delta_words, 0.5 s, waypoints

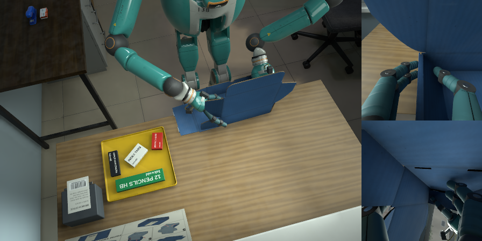R 111 953 547, 82 54 -20, 6 27 96, 100, tips 0 -59 146, 12 58 147, -12 58 147. L 300 941 595, 24 55 -80, -97 6 -25, 28, tips 0 33 146, 12 -13 147, -12 -11 148. Base. Camera 1774, -5 88 48, 100 6 0

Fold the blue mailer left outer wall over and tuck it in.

R left 1 down 12 away 3 tipnear 1 tipleft 1 open 5t500500499i500511498m500501500 L down 1 near 1 tipnear 1 tipleft 3 close 28t500471491i500523490m500524488 B500500500
